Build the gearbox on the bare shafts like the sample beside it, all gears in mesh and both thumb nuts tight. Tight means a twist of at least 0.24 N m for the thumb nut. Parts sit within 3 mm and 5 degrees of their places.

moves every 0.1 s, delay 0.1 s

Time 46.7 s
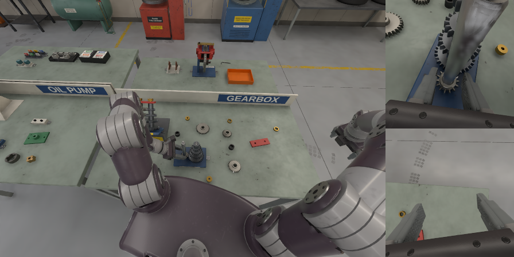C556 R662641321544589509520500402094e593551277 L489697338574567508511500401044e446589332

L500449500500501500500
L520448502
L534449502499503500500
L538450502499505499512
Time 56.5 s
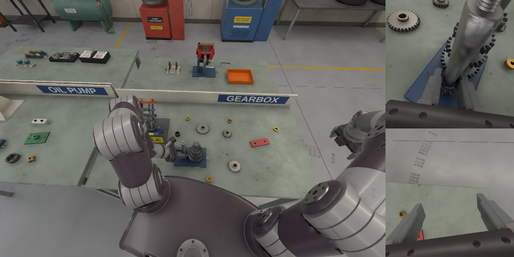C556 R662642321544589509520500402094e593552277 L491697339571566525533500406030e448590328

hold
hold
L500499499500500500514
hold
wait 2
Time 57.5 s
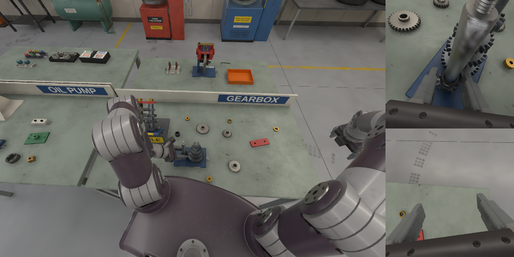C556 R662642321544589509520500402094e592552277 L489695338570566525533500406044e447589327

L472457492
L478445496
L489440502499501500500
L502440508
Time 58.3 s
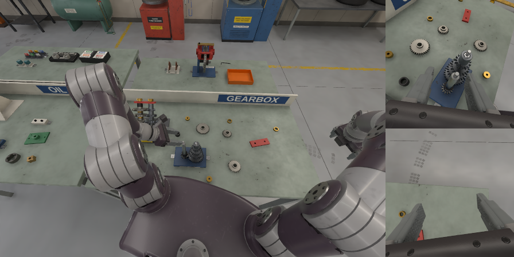C556 R662642321544589509520500402094e593552277 L487655342569568524533500406056e451552311

L553472519
L555477520
L557481521
L558487522
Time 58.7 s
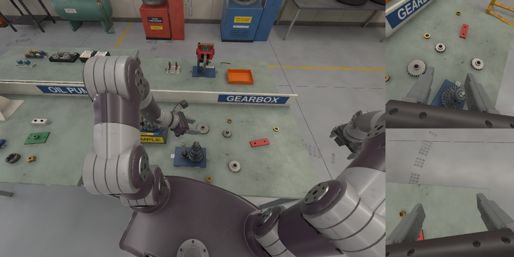C556 R662642321544589509520500402094e592552277 L509645350570568524533500406056e465544307

L558494522
L556505523
L553515524
L546528524
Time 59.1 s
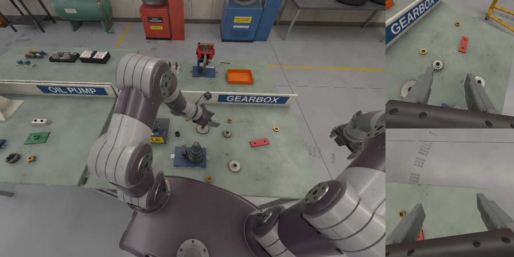C556 R662642321544589509520500402094e592552277 L532645360570567524533499406056e478546311

L538539523
L529549521
L521554518
L517556517
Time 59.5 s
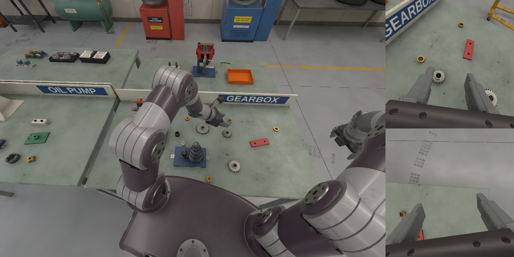C556 R662642321544589509520500402094e592552277 L547662370570567523532499405056e489562323

L515557516
L513554514
L510549511
L506538506
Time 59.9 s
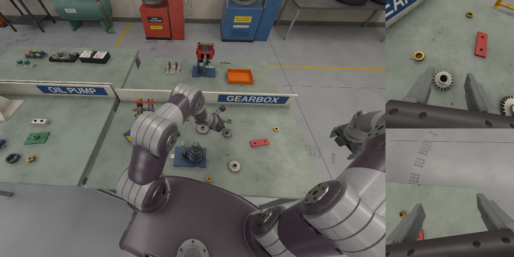C556 R662642320544589509520500402094e592552276 L553685377570567523532499405056e496584333

L502527502
L500515500
hold
hold
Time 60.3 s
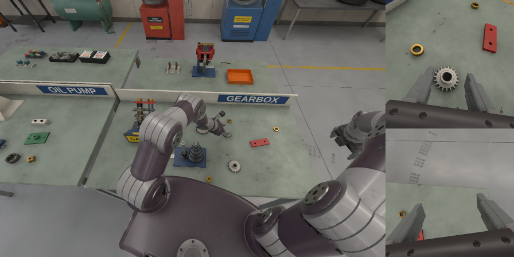C556 R662642320544589509520500402094e592552276 L555695378570567524533499405056e498596335

hold
L504505502500499500488
L509512504
L511519504
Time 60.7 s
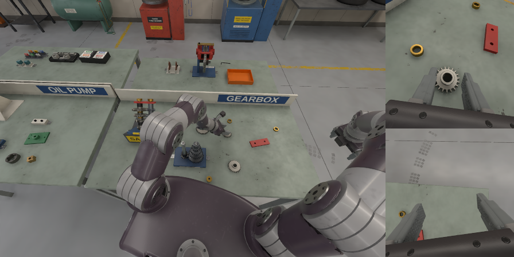C556 R662642321544589509520500402094e592552277 L556697379570567524533499406044e499597335

L510522503
L506517502501500500500
L501510500
L499503500
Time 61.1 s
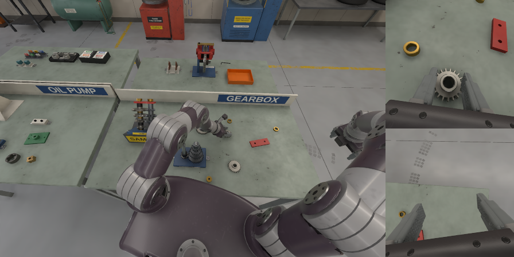C556 R662642320544589509520500402094e592552276 L560704380570567525533500406044e501606336

hold
L499500499
hold
L499500499500500500460
L499500499500500500460
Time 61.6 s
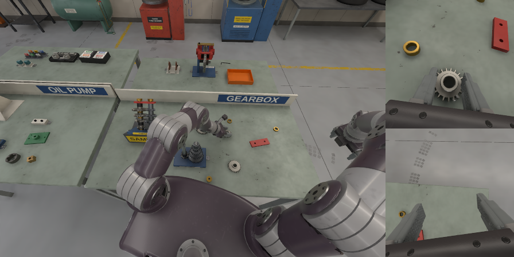C556 R662642321544589509520500402094e592552277 L560705380570567525533500406044e502607336

L499500499500500500469
hold
L499498499
L499488499
L497476498
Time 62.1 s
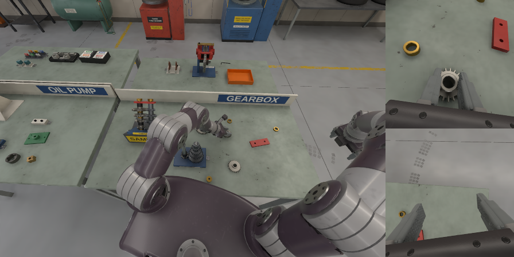C556 R662642321544589509520500402094e592552277 L560705380570567525533500406031e502607336

L486462494500500500500
L472455487
L463453483
L460457480
